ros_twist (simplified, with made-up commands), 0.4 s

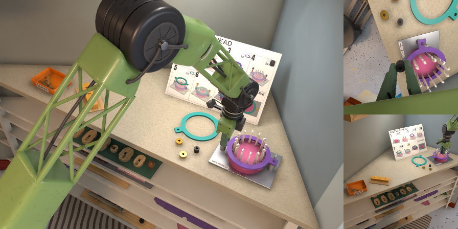R 866 -128 132, -1 0 -100, 97 23 -1, 20. Camera 142 -465 1004, 56 44 -70, 66 -75 5

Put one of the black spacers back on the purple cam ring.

twist: {linear: {x: 0.167, y: -0.216, z: 0.003}, angular: {x: 0.00, y: 0.00, z: 0.00}}
gripper: {position: 0.009}
